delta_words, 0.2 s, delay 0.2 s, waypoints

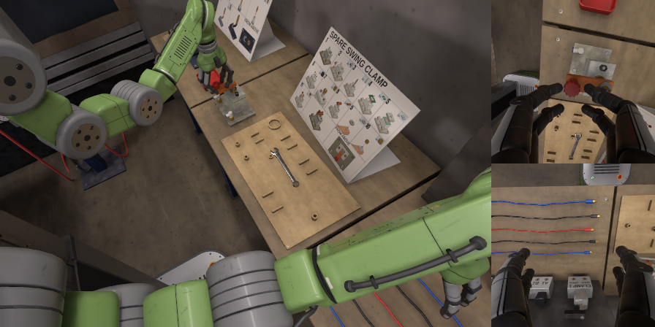R 233 548 118, 0 100 0, -46 0 89, 126, tips 18 -74 147, 18 74 147, -18 74 147, -18 -74 147. L -186 664 770, 0 100 0, 81 0 58, 32, tips 19 24 147, 18 -24 147, -18 -22 146, -18 22 146. Base. Camera 817, -11 83 54, 99 14 0

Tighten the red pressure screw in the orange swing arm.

R away 1 tipaway 0 L right 7 away 15 ccw 57 close 1t500500500i500500500m500498500r500501500 B500500500
